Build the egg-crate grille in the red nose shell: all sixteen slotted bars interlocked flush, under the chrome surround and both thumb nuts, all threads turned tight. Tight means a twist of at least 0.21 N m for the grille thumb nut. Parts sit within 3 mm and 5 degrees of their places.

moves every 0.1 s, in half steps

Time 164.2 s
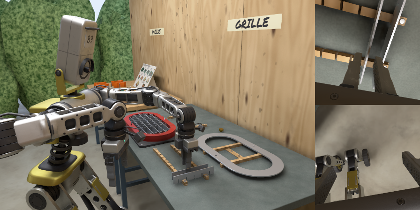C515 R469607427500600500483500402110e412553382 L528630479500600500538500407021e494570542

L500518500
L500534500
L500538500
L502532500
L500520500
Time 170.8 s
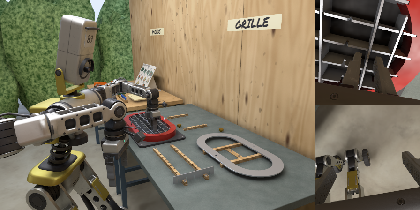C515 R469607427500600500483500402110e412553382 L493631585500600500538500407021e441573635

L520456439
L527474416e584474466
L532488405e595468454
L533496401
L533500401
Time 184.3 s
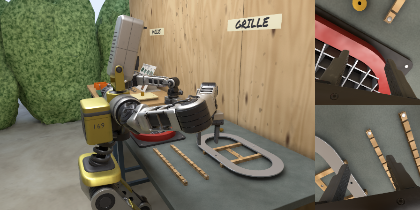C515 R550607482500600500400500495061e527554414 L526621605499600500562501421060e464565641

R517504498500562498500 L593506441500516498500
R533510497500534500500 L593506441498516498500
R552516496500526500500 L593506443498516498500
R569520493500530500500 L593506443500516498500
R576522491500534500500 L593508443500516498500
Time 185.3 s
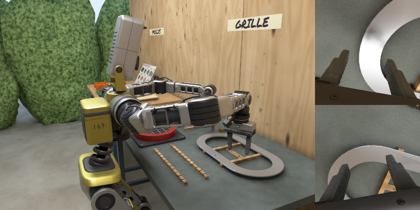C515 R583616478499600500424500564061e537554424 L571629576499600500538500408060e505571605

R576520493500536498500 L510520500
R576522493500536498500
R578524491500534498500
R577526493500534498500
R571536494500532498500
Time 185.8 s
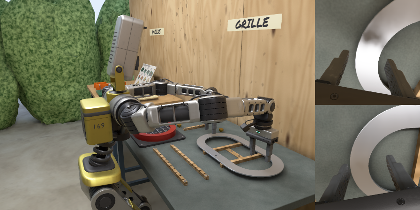C515 R604623476499600500449500586061e545557436 L573632576500600500538500407060e506572603

R563542494500528498500
R542540497500518500500
R519532498498508500500
R506518499
R502506500500500498500
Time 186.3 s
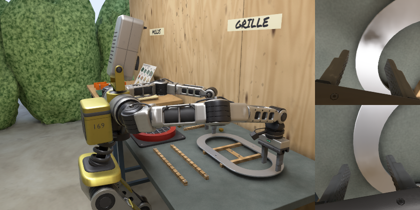C515 R613632475500600500462500593061e550562444 L573632576500600500538500408060e506572604

hold
hold
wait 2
L498500498
hold
hold
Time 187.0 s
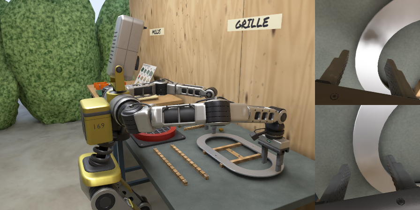C515 R613632475500600500462500593061e550562444 L572632576500600500538500408060e506572604

hold
R498512500 L500512500
R498524500 L500522498
R498530500 L500528498
R500526500 L500528500
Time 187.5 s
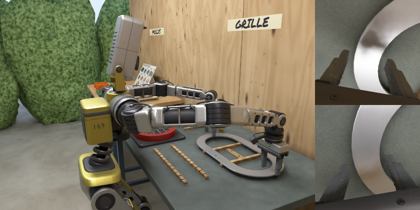C515 R613637475500600500462500593061e550564444 L572636575500600500538500407060e506574603

R500522500 L500522500
R500514500 L500514500
R500508500 L500508500
hold
hold
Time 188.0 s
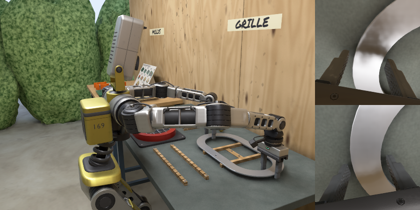C515 R613639475500600500462500593061e550566444 L572639575500600500538500408060e506576603

R500500500500500500460 L500500500500500500460
R500500500500500500460 L500500500500500500460
R500500500500500500460 L500500500500500500460
R500500500500500500490 L500500500500500500490
R500498500500500500490 L500498500500500500490
R500486500500500500490 L500486500500500500490
R498468500 L500468502
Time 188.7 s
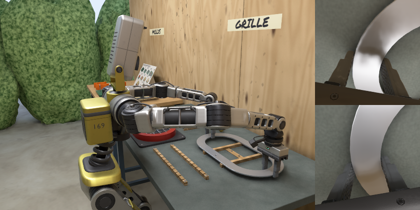C515 R613639475500600500462500593045e550565444 L572639575500600500538500408045e506576603

R495446505 L494446507
R487434511e493462494 L487434513
R469434526 L469434526
R452444540 L452444540
R441466550 L441466552
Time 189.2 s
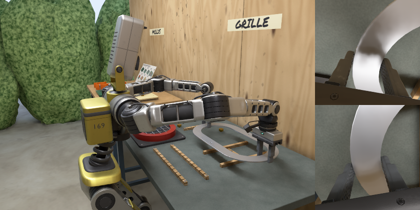C515 R607624481500600500462500593045e547556441 L566624581500600500538500407045e501568612

R436484555 L436484557e445482569
R433494559 L433494559
R433498559 L431498560
R433498560 L431498560
R433498559e501482513 L433498560
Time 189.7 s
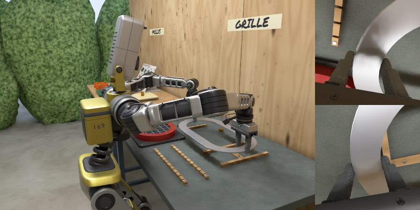C515 R589622496500600500463501593045e546552440 L548622597501600500538500408045e484565630

R433498559e502480519 L433498560
R433498559 L431498560
R431500558 L431500560
R433498559 L433498560
R433498560 L433498560
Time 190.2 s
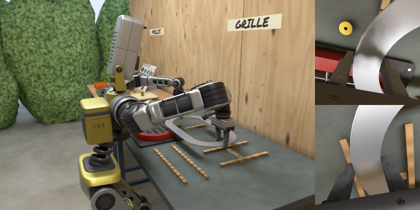C515 R571622512500600499463501593045e547548447 L530622613501600500538500408045e464566642

R433498560 L433498560
R433498559 L433498560
R433498559e503482548 L433498560
R433498559e502482556 L431498560
R433498560e501486560 L431498560
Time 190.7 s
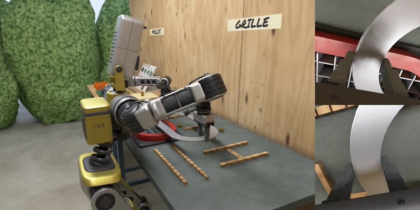C515 R552622528500600499463501593045e548543461 L512622629501600500538500408045e441569646

R431500558e498490561 L433498560
R431500558e496490563 L433498560
R433498559e493490566 L433498560
R433498560 L433498560
R433498560 L433498560
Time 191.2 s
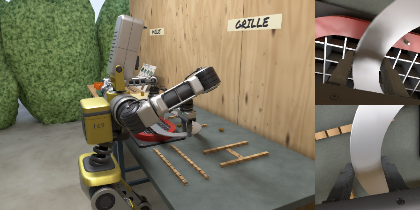C515 R534622544500600499463501593045e547541479 L494622645501600500538499407045e421572644

R433498559 L433498560
R433498559 L431498560
R433500559 L431498560
R431500558 L433498560
R433500559 L435498559
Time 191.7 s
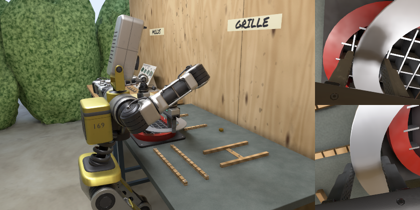C515 R516622561500600499463501593045e540540499 L475622661501600500538499407045e406574639

R441502552 L440502554e471510483
R449504544 L448504546e478512487
R464510531 L464508531
R479512518 L479510518
R490508506 L492506508
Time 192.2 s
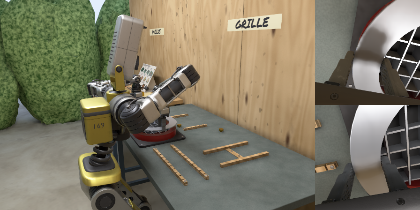C515 R504625571500600499463501593045e534543511 L463625671500600500538499408045e400576636

R498500502
hold
hold
R500500500 L502502500
R502504500 L504506501
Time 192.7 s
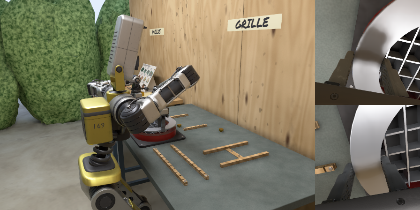C515 R504625571500600499463501593045e533543512 L463626671500600499538499408045e400576636

R502506500 L504510501
R500506500 L502510500
R498508500 L502508500
R500508500 L502508500
R500510500 L502510500
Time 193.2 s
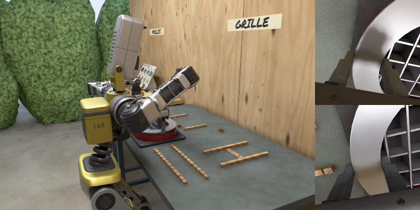C515 R504628571500600499463501593045e533544512 L463629671501600499538499408045e400576636

R500510500 L502512500
R500510500 L500510500
R500508500 L502508500
R500504500 L502506500
R498502500 L502504500
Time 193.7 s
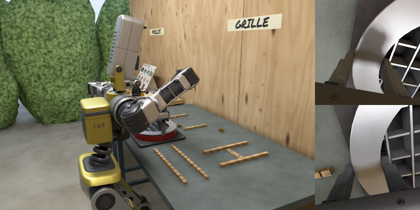C515 R504631571501600499463501593045e534545513 L463631671501600499538499408045e400576636

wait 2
R500498500
hold
R500500500502500500510 L502502500502500500510
R500500500502500500509 L502502500502500500509
hold
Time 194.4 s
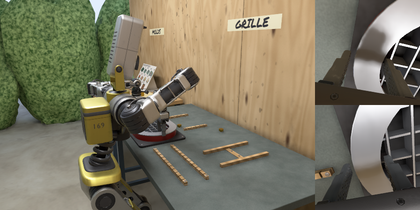C515 R504631571501600500463500593054e534545513 L463631671501600500538500408054e400576636

hold
R500498502 L502500498
R500486502 L502488498
R500472502 L500472498
R500456500 L500454500
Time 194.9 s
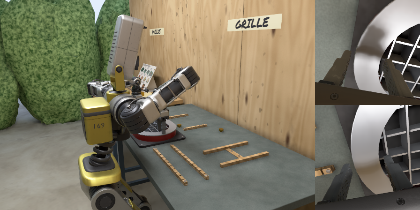C515 R504627571500600500463500593054e534544512 L463627671500600500538500408054e400576636

R500448500 L500444500
R500456500 L502452500
R500470500 L500468500
R500484500 L500484500
hold
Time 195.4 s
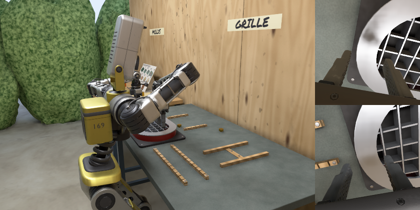C515 R504618571500600500463500593054e533540509 L463618671500600500538500407054e401575636

hold
hold
B497500503
B487500512
B474499525
R494498499500498500500 L494498499 B461499537
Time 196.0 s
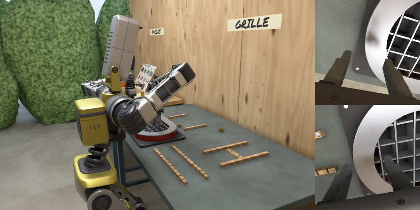C515 R494618571500600500458500591054e528540510 L449618669500600500543500410054e392575632

R496498499 L494498499 B451498548
B444497555
L496500499 B439497559
B438497561
B440497559
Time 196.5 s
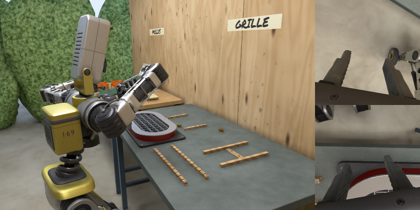C515 R453618565500600500439500579054e501540513 L386618650500600500561500421054e342575604

B445497554
B453497546
B464498536
L504500501 B476499524
L505500503 B490500512
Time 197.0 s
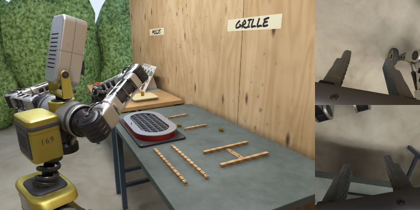C515 R427618555500600500428500570054e480540511 L350618631501600501572500430054e308575575

L505500503 B502500508
B512500516
B519501530
L496502499 B526502544
B533502556
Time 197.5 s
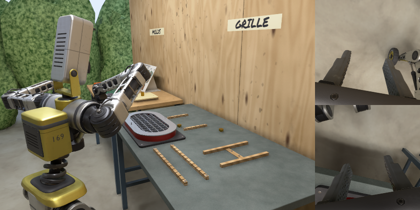C515 R426618565500600500421500562054e482540523 L341618632500600500579500438054e305575572

B539502565
L500500502 B542502570
B543503573
R498500500 L498500500 B543503573
B542503570
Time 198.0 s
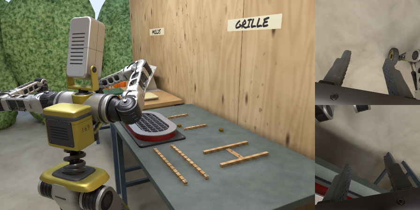C515 R417618588500600500408500538054e482540562 L317618630500600500592500462054e299575562

B539503564
B534502556
L500500500 B527501545
B519501533
L502498500 B511500519
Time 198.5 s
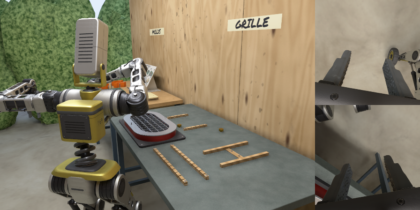C515 R407618602500600500402500522054e475540590 L302618625500600500598500478054e295575555

hold
R504500499 L502498500
L502500500
R500500502
hold
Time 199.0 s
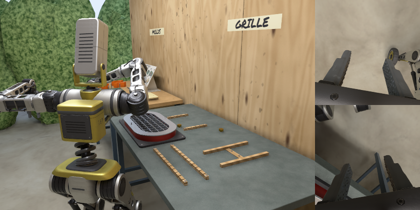C515 R408618602500600500402500521054e475540591 L302618626500600500598500479054e295575555

hold
hold
R518500500500498500490
R539502501500494500500
R566502501500492500500
R586502499500488500500
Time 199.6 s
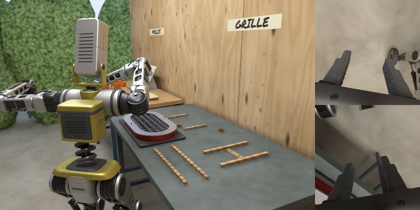C515 R416618602500600500402500518044e483539591 L302618626500600500598500479054e296575555

R598502500500486500500
R605504499500486500500
R607504500500486500500
R607504500498486498500
R605504499498486498500
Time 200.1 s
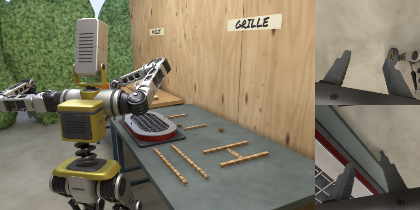C515 R444619602500600500400500504044e510540584 L302618626500600500598500479054e295575555

R605504499500486500500
R607504500500486500500e586512440
R607504500500486498500
R605504499500486498500
R607504500500486498500
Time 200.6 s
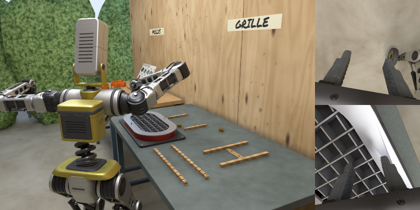C515 R473620602499600500400500491044e533545567 L302618626500600500598500479054e296575555

R607504500498486500500
R607504500498486500500
R605504499500486498500e541526429
R605504499500486498500e534524432
R607502500500486498500e527526436
